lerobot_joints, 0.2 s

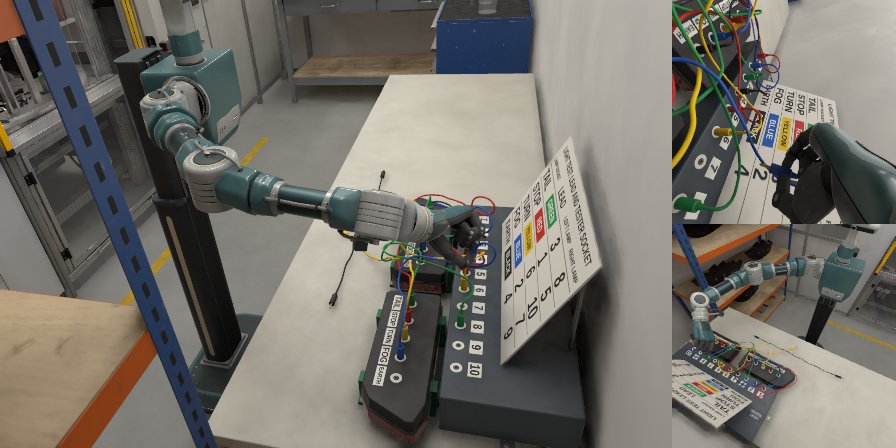R joints 87 48 -87 41 140 -52 -118, 766 -381 204, 69 -7 -72, 22 97 12, 0, tips 17 36 106, 18 58 108, 6 45 62, -10 44 56, -22 42 50. Torso joints 717. Base. Camera 779 -1138 788, -28 79 -55, 96 27 -10
{"j1.pos": 86.6, "j2.pos": 48.5, "j3.pos": -87.2, "j4.pos": 40.7, "j5.pos": 140.2, "j6.pos": -51.5, "j7.pos": -118.1, "grip.pos": 0, "thumb_x.pos": 17.1, "thumb_y.pos": 36.2, "thumb_z.pos": 106.1, "index_x.pos": 18.4, "index_y.pos": 57.6, "index_z.pos": 107.8, "middle_x.pos": 6.4, "middle_y.pos": 44.9, "middle_z.pos": 62.2, "ring_x.pos": -10.0, "ring_y.pos": 43.8, "ring_z.pos": 55.5, "little_x.pos": -22.2, "little_y.pos": 42.4, "little_z.pos": 50.3, "t1.pos": 717.5, "forward.pos": 0.0, "left.pos": 0.0, "turn_left.pos": 0.0}

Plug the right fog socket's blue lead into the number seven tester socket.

{"j1.pos": 77.7, "j2.pos": 48.3, "j3.pos": -78.6, "j4.pos": 41.2, "j5.pos": 139.2, "j6.pos": -47.9, "j7.pos": -129.4, "grip.pos": 1, "thumb_x.pos": 19.1, "thumb_y.pos": 52.2, "thumb_z.pos": 96.1, "index_x.pos": 21.4, "index_y.pos": 42.6, "index_z.pos": 97.8, "middle_x.pos": 6.3, "middle_y.pos": 45.0, "middle_z.pos": 63.1, "ring_x.pos": -10.1, "ring_y.pos": 43.9, "ring_z.pos": 55.4, "little_x.pos": -21.9, "little_y.pos": 42.5, "little_z.pos": 50.3, "t1.pos": 713.1, "forward.pos": -0.1, "left.pos": 0.0, "turn_left.pos": 0.0}
